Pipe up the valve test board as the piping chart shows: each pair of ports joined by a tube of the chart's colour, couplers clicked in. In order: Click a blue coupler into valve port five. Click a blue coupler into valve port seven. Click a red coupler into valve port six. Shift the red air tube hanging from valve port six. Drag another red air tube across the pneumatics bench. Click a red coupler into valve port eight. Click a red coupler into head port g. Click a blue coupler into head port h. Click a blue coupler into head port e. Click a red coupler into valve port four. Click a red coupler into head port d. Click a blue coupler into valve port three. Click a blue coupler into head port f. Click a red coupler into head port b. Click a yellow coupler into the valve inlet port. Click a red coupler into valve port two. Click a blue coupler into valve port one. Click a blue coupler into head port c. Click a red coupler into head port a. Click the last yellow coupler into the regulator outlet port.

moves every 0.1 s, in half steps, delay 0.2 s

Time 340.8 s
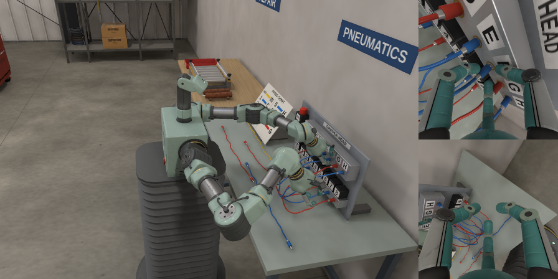C531 R599696478560579513423561484032t500476646i521512647m480512647e518673424 L641710566574565520563424516036t500531648i521488646m480488647e556676613

Lt500492498
Lt500488497
L496498501t500489498
hold
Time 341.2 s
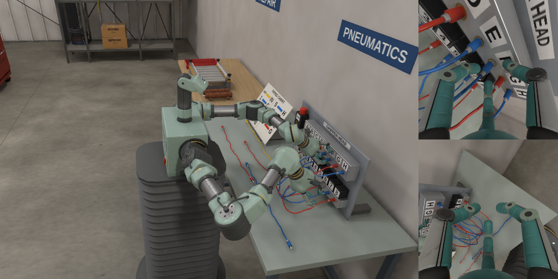C531 R599696478560579513423561484032t500476646i521512647m480512647e517674424 L638710566578560517558420513037t500532648i521488646m480488647e557676617

hold
hold
L494496505
hold
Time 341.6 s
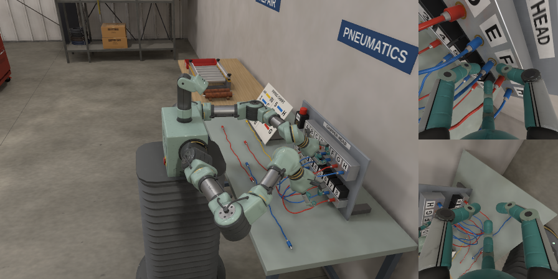C531 R599696478560579513423561484032t500476646i521512647m480512647e518674424 L638710566578560517558420513032t500524647i521488646m480488647e557677617

hold
hold
L501504502
L506512502
L512518502
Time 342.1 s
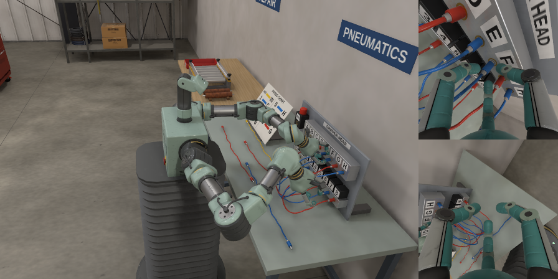C531 R599696478560579513423561484032t500476646i521512647m480512647e517674424 L638710566578560517558420513032t500524647i521488646m480488647e557677618

L513518504t500499500
L513514504t500495498i496503498m505503498
L511508505t500497500i498502500m503502500
L509502505t500496499i496502499m504502499
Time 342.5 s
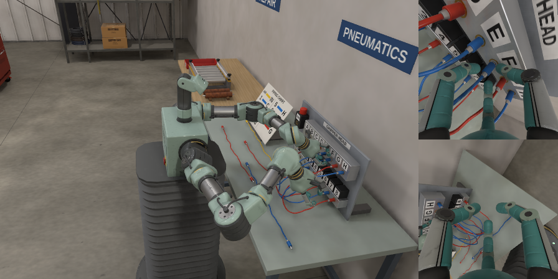C531 R599696478560579513423561484032t500476646i521512647m480512647e517674424 L640713566578560517559420513031t500523647i521488646m480488647e557679616

L507500504t500492497i491505496m509505496
L505498504t500498501i497501501m502501501
L503498503t500498502m497498502
Lt500502501i502499501m499500501
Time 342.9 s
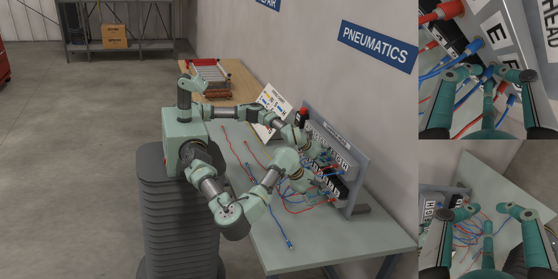C531 R599696478560579513423561484032t500476646i521512647m480512647e517674424 L642714567578560517559420513016t500516645i515492644m486492644e557679616

L501498502t500491496i489507495m513507494
Lt500494497i493504496m509506496
Li495503498m506504498
Li494503497m506504497
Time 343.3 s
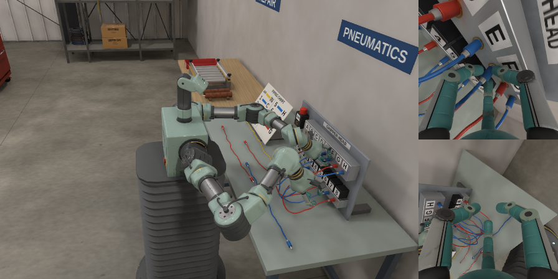C531 R599696478560579513423561484032t500476646i521512647m480512647e517674424 L643714567578560517559420512014t500514645i514492645m487492645e557679615

Lt500495498i493504497m508504496
Lt500494497i492504496m509505495
Li490505495m510506495
Lt500493497i489505495m511506494
Lt500492496i488506494m512507493
Lm513507493
Lt500491496i487507493m514508492
Lt500490495i486507492m515508491
L499496502i485508491m516509490
L503498503t500489495i484508491m517509490
L507498504t500488494i483509490m518510489
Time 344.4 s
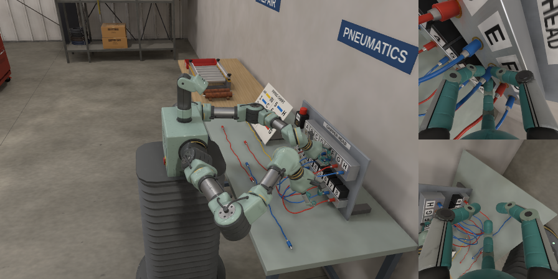C531 R599696478560579513423561484032t500476646i521512647m480512647e518674424 L643714567578560517558420512012t500513645i513493645m487493645e557679615

L511498505i482509489m519511488
L515498507t500488493i481510488m520512487
L516498509t500487493i480511487m521512486
L518500510i479512487m522513485
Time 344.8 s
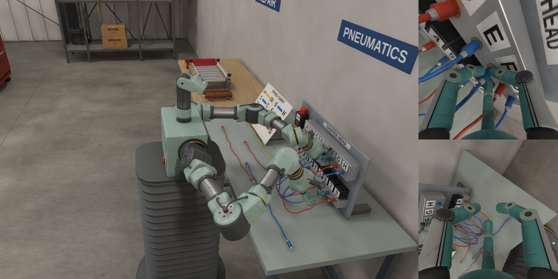C531 R599696478560579513423561484032t500476646i521512647m480512647e518674424 L644714567578560517559420512012t500512644i513492644m487492645e557680614

L520500510t500487493i479513486m523514484
L514502508t500491495i476511484m525511484
L510504507t500494497i476507485m524506485
L507504506t500495498i475506485
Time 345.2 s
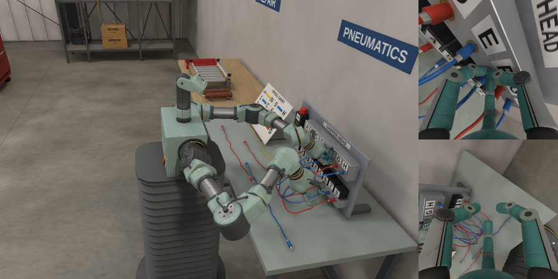C531 R599696478560579513423561484032t500476646i521512647m480512647e518673424 L646713567578560517559420512004t500505641i513497644m488498643e557679613

L502504507m525506485
L496504505t500496498
L493504504i474506484m526505484
L487504502i474506483
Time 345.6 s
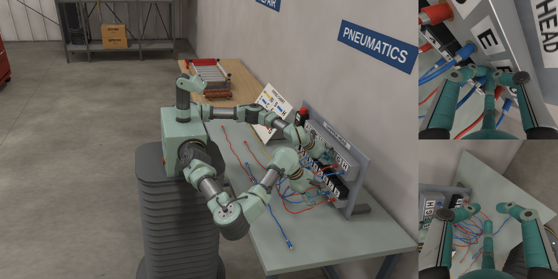C531 R599696478560579513423561484032t500476646i521512647m480512647e518673424 L646713567578560517558420512004t500505641i512497644m488497644e557679613

L483504501t500497498i473506483m527505483
Lt500497499
hold
Li473505482m528503482
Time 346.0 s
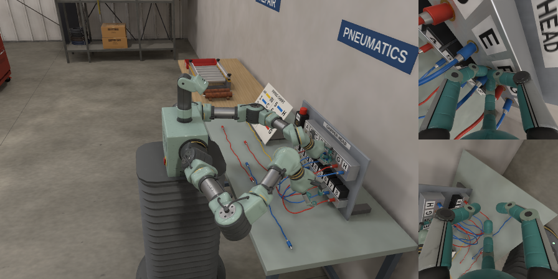C531 R600696478560579513423561484032t500476646i521512647m480512647e518674424 L645713567579559517558419512004t500506642i512498644m488499644e557679615

Lt500496498
Li472504481
Lt500497498m529503481
L489502501t500498500i484504491m517503491
L493498502t500499500i498500499m502500499
L495496503500500500500t500501500i501499500m499499500
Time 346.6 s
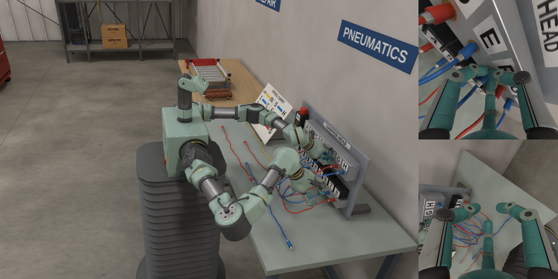C531 R599696478560579513423561484032t500476646i521512647m480512647e517674424 L645714567579559517558419512005t500507642i512498644m488499644e557679615

Lt500502499i502497500m498498500
L493498502t500500499i501499500m500499500
L487502500499500502500t500501500i501498500m499498500
L478502497t500503500i503498500m497497500
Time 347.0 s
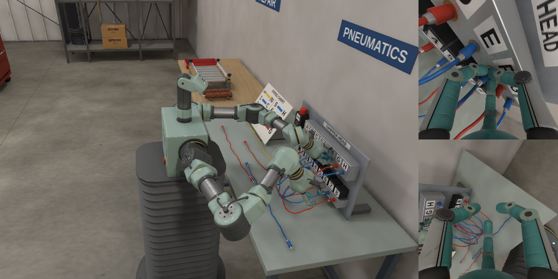C531 R599696478560579513423561484032t500476646i521512647m480512647e517674424 L645713567579559517558419512008t500509642i513498643m486499644e557679615

L472504496t500504500m497496500
L472502496t500503500m497497500
L480500498t500501500m499499500
L487498500m500501500
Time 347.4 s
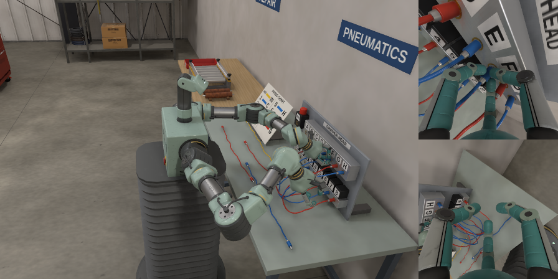C531 R599696478560579513423561484032t500476646i521512647m480512647e517674424 L642714567578560517559420512016t500513642i516496644m483495644e557680616

Lt500499500m501501500
Lt500508504i502494503m499494502
Lt500503502i496497500m505497500
Lt500500501i495499499m505499499
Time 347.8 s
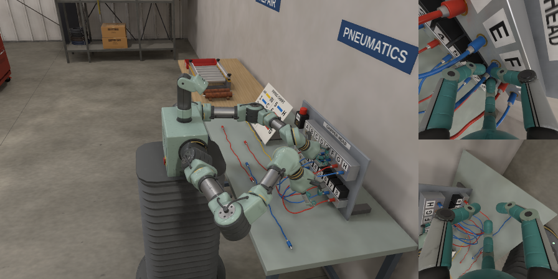C531 R599696478560579513423561484032t500476646i521512647m480512647e517674424 L641714566578560517559420513016t500513643i516495644m483495644e557680617

Lt500496499i494502498m506502498
Lt500502502i502498502m498499502
Lt500500501i499500500m501500500
Lt500497499i497502499m504502499
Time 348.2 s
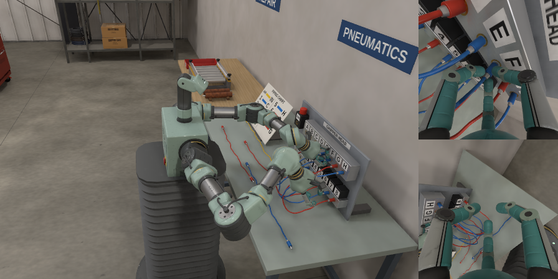C531 R599696478560579513423561484032t500476646i521512647m480512647e517674424 L641714566578560517559420513016t500516646i513492645m486492645e557680617

Lt500495498i494504498m506503498
Lt500495498i495503498m506504498
Lt500495498i494503497m507504497
Lt500494498i493504497m508504496
Lt500493497i492505496m509505495
Lt500492497i491505495m510506495
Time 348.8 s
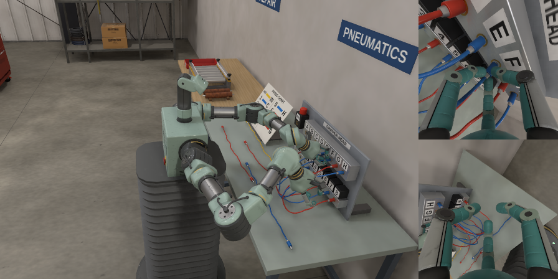C531 R599696478560579513423561484032t500476646i521512647m480512647e517674424 L641714566578560517559420512008t500512645i510494644m489495645e557680617

Lt500491496i489506494m511506494
Lm512507493
Lt500490495i487507493m514507492
Lt500489495i486508492
Lt500489494i485508491m515508491
hold
L501498502t500489494
L505498504t500488494i484509490m517509490
L507498504t500486493i482511488m519510488
L511498505t500485492i481512487m521511486
L513498506t500485491i480512485m521512485
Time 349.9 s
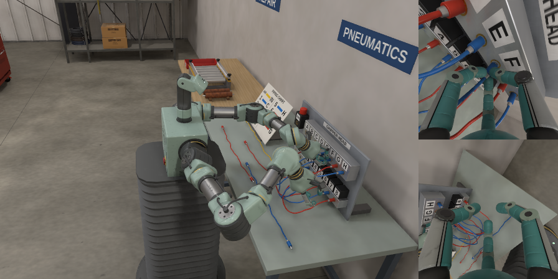C531 R599696478560579513423561484032t500476646i521512647m480512647e518674424 L641714566578560517559420512007t500510644i510494644m490494645e557680616

L515500507t500485491i479513485m522513484
L516500509t500485491
L518500510
L520500510
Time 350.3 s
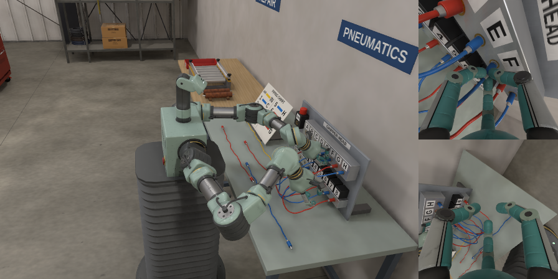C531 R598696478560579513423561484032t500476646i521512647m480512647e518673424 L642714566578560517559420512006t500509644i510493644m490494645e557680615

L516502509
Lt500488494i482512488m520512487
Lt500490495i483511490m518511489
Lt500489494i482512488m519512487
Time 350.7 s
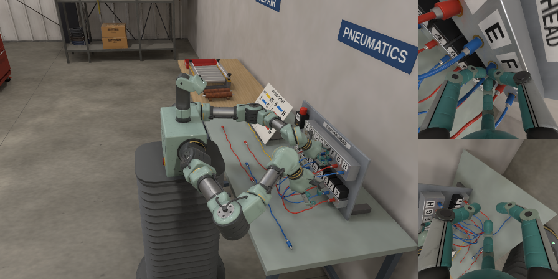C531 R598696478560579513423561484032t500476646i521512647m480512647e518673424 L642714566578560517559420512006t500508643i510493644m490493645e557680615

hold
Lt500491495i484511490m517511489
Lt500495497i489508494m512508493
L510502509t500499500i494505498m506505497
L502502507t500501501i497504499m504504498
L494502505e498492506
L489502503e498494508
L487502502
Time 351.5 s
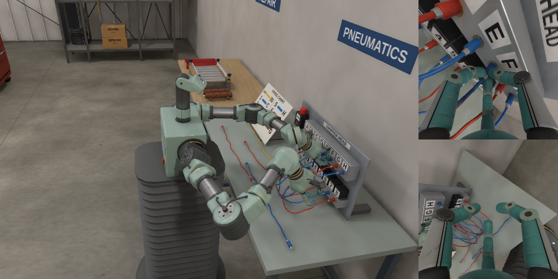C531 R599696478560579513423561484032t500476646i521512647m480512647e518673424 L642714566578560517559420512008t500510645i511493645m489493645e557679615

hold
Li495502498
hold
L493498502
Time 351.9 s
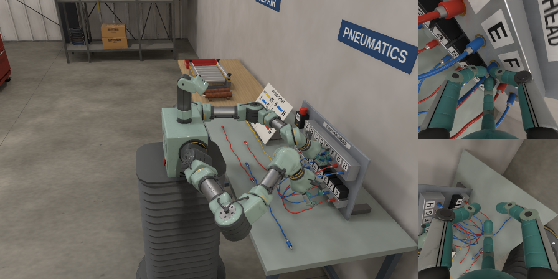C531 R599696478560579513423561484032t500476646i521512647m480512647e518674424 L641714566578560517558420513008t500512646i511495645m489495645e557679616

hold
Lt500496498i494502497m507502497
Lt500499499i497500499m503501499
L491498502498500501500t500506500i504497500m497497500
Lt500510501i509494501m492494501
L491498502t500510501i510493501m491493501
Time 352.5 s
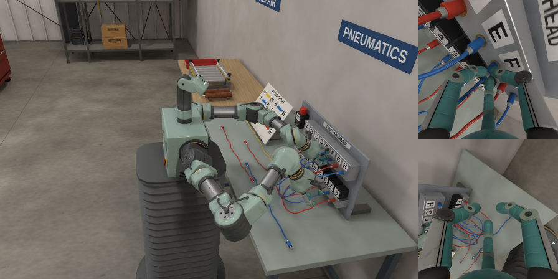C531 R599696478560579513423561484032t500476646i521512647m480512647e518674424 L641714566578560517559420513011t500514646i511494645m488495645e557679617

L492496500i507495501
L490496499i503498501
L486492498
L480488498
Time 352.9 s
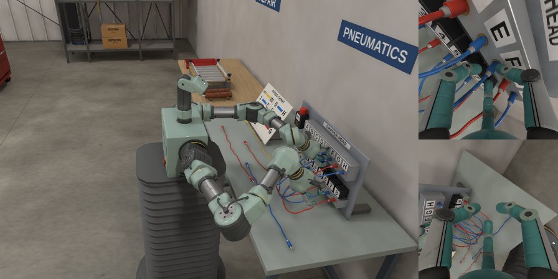C531 R599696478560579513423561484032t500476646i521512647m480512647e518674424 L640714566578560517559420513031t500524647i521488646m480488646e557679617

L468474497
L453462496500498500500
L428448503500492500500
L407446518500484500500
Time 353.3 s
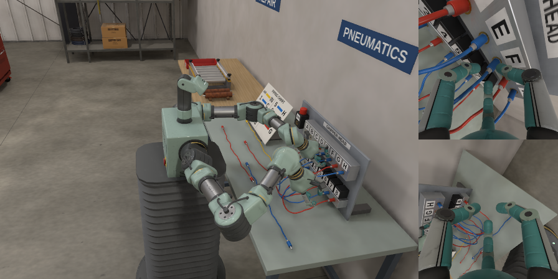C531 R599696478560579513423561484032t500476646i521512647m480512647e518674424 L637712566578560517559420513032t500524647i521488647m479488646e556677618

L402466548500476500500
L409496581499468502500
L422522606501464502500
L430538621501460502500
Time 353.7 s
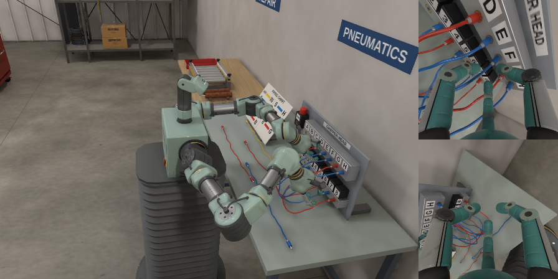C531 R599696478560579513423561484032t500476646i521512647m480512647e518674424 L622706571576560524557420519032t500524647i521488647m479488646e555669624

L435544625501456502500
L435546625499454502500
L437544625499452502500
L437544625499450502500
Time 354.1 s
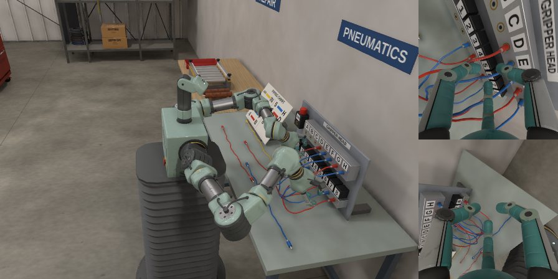C531 R599696478560579513423561484032t500476646i521512647m480512647e518674424 L613712587570561538553421530032t500524647i521488647m479488646e553665633

L437542625499448504500
L437542625499448504500e487480538
L440542624499448502500e486486540
L440540624499448502500e486490540
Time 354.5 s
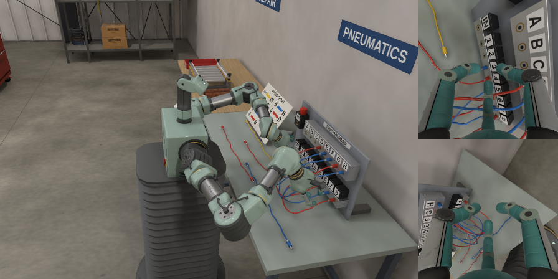C531 R599696478560579513423561484032t500476646i521512647m480512647e518674424 L603719607557562554544421543032t500524647i521488647m479488646e550659640

L440542622499448502500e485496542
L440540622499448502500e482498545
L440540622499448502500e483508549
L440540622499448502500
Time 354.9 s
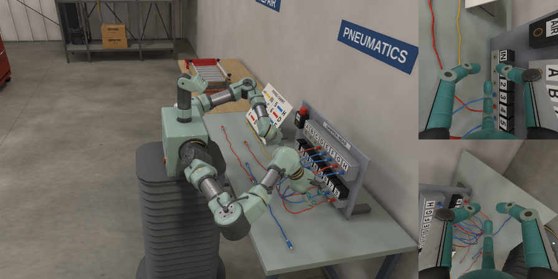C531 R599696478560579513423561484032t500476646i521512647m480512647e517674424 L594726626539562567531422554032t500524647i521488647m479488646e547658647

L440542624498450501500
L440546624498450499500
L440550624498452499500
L440554622500454500500
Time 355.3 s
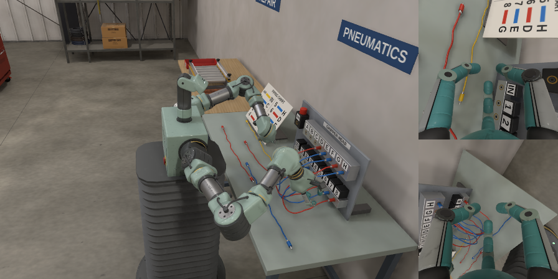C531 R599696478560579513423561484032t500476646i521512647m480512647e517674424 L585732646519563575516423561032t500524647i521488647m479488646e544659656

L441558620499456502500e468546570
L443562619499460502500e465562573
L444570615500462500500e457578581
L448576612500464500500e457582573
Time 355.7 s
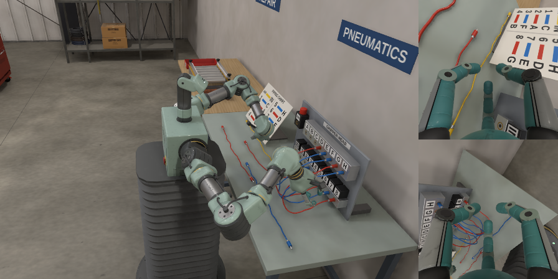C531 R599696478560579513423561484032t500476646i521512647m480512647e517674424 L575741665500564577500423564032t500524647i521488647m479488646e539665667

L455582595500470500500e464586558
L464582577500478500500e476576537
L478572552e485568523
L486558531e492548512
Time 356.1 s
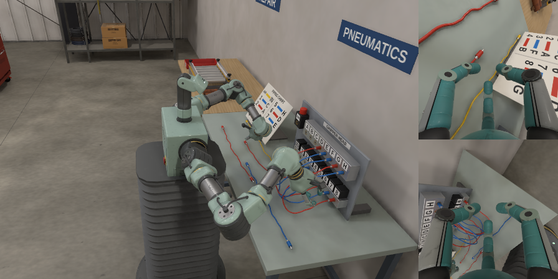C531 R599696478560579513423561484032t500476646i521512647m480512647e517674424 L567754682485564576488423563032t500524647i521488647m479488646e533678677

L493536517e497534503
Le500518500
L497504503
hold
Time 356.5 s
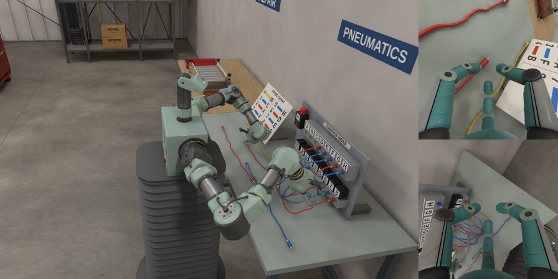C531 R599696478560579513423561484032t500476646i521512647m480512647e517674424 L565763687482564575486423562032t500524647i521488647m479488646e531684679

hold
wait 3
L499498498
hold
hold
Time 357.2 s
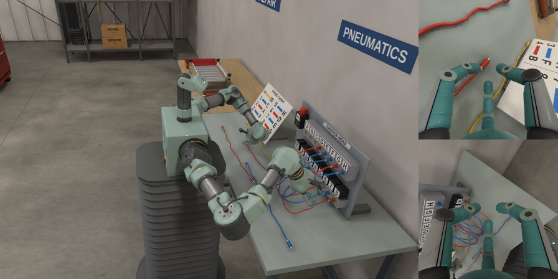C531 R599696478560579513423561484032t500476646i521512647m480512647e517674424 L565763687482564575486423562032t500524647i521488647m479488646e531684679

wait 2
L496504513500498500500
L495512524
L493518538501496498500
L492522541
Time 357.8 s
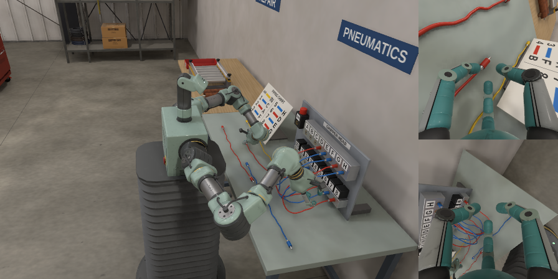C531 R599696478560579513423561484032t500476646i521512647m480512647e517674424 L565764688482564575486423562032t500524647i521488647m479488646e531684679

L492526541
L493530538
L493528529
L494526519t500498500i498501500m502501500
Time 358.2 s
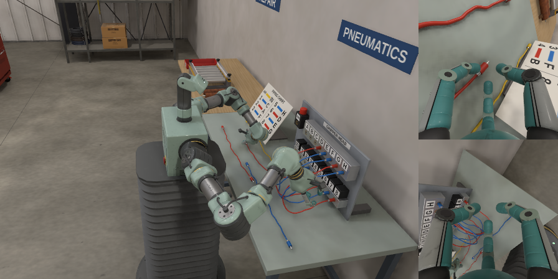C531 R599696478560579513423561484032t500476646i521512647m480512647e517674424 L564767693481564575485423562032t500524647i521488647m479488646e528688682

L495520509t500496499i495503498m505503499
L497518503t500497500i497502500m502501500
L498514501t500498499i497501499m502501499
L498512501t500493498i492505497m508505497
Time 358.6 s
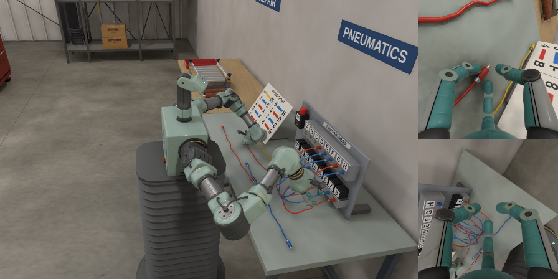C531 R599696478560579513423561484032t500476646i521512647m480512647e517674424 L564772696481563575485423562026t500521646i518490646m482489646e527691682

Lt500499500i498501500m502501500
Lt500495498i493504497m507504497
L498500501500498500500t500491496i487506493m512506494
L498500501t500492496i489505494m511505494
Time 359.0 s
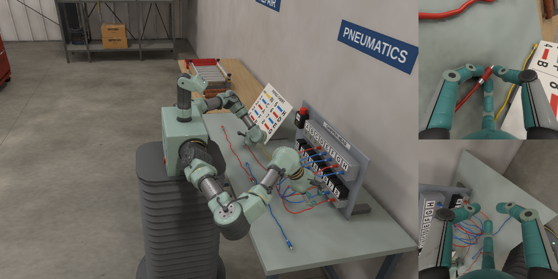C531 R599696478560579513423561484032t500476646i521512647m480512647e517674424 L564774696481564575485423562018t500517645i514493645m485493645e528692682

Lt500494497i487506493m513505493
Lt500496498i486505492m514505492
hold
L498492499m514504493
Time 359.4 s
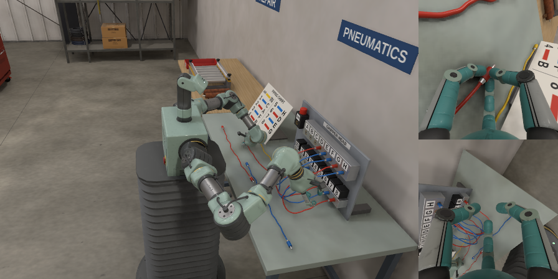C531 R599696478560579513423561484032t500476646i521512647m480512647e517674424 L564774697481564575484423561010t500511642i513496644m486495644e528693682

L498484499
L498472501
L498462501
L498454501
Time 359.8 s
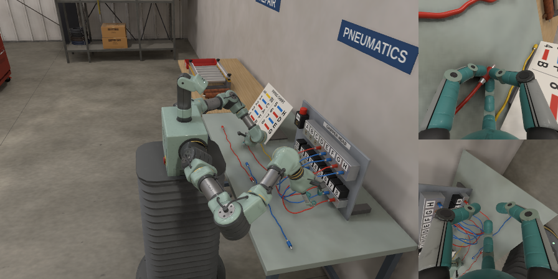C531 R599696478560579513423561484032t500476646i521512647m480512647e517674424 L564773696481563575484423561009t500510642i513496644m486496644e528691682

L498448501
L496456501
L498470501i485504493
Lm514503493
